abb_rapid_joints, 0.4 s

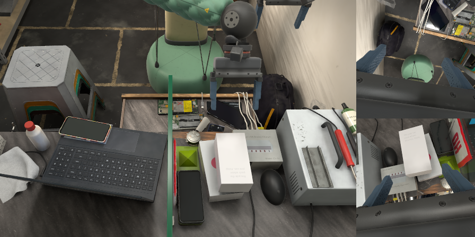R joints 54 9 -61 70 18 -70 54, 1010 68 289, 64 0 -76, 0 -100 0, 98. L joints 39 31 -36 104 50 -115 43, 763 210 357, 0 0 -100, 0 -100 0, 110. Torso joints 841. Camera 1482 -93 894, -58 2 -82, 1 100 2
T_ROB_R: MoveAbsJ [54.5,9.2,-61.1,70.1,17.8,-69.6,53.9], vmax, fine, tool0;
T_ROB_R: g_MoveTo 97.8;
T_ROB_L: MoveAbsJ [39.1,30.8,-36.1,104.0,49.6,-115.2,42.7], vmax, fine, tool0;
T_ROB_L: g_MoveTo 110.0;
Set_torso [840.8];

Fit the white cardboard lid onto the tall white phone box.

Stop;
